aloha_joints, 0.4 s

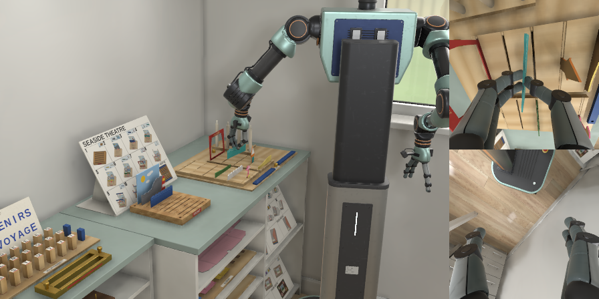R joints -58 6 126 4 -67 -16, 94 -254 70, 0 0 -100, 94 34 0, 126, tips 0 -75 146, 12 74 147, -12 74 147. L joints -12 41 91 34 -76 63, 367 491 89, 5 11 -99, -49 -86 -12, 0, tips 0 6 145, 12 -7 146, -12 -7 147. Torso joints 917. Base. Camera -2002 230 882, 94 13 -32, 13 -99 0
[-0.208, 0.718, 1.591, 0.599, -1.331, 1.091, 0.00, 0.000, 0.006, 0.145, 0.012, -0.007, 0.146, -0.012, -0.007, 0.147, -1.016, 0.109, 2.192, 0.063, -1.173, -0.280, 1.00, 0.000, -0.075, 0.146, 0.012, 0.074, 0.147, -0.012, 0.074, 0.147, 0.917, 0.000, 0.000, 0.000]

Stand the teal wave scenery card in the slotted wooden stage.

[-0.225, 0.777, 1.566, 0.650, -1.281, 0.902, 0.00, 0.000, -0.024, 0.125, 0.012, 0.016, 0.133, -0.012, 0.019, 0.132, -1.016, 0.109, 2.192, 0.063, -1.173, -0.280, 1.00, 0.000, -0.075, 0.146, 0.012, 0.074, 0.147, -0.012, 0.074, 0.147, 0.917, 0.000, 0.000, 0.000]
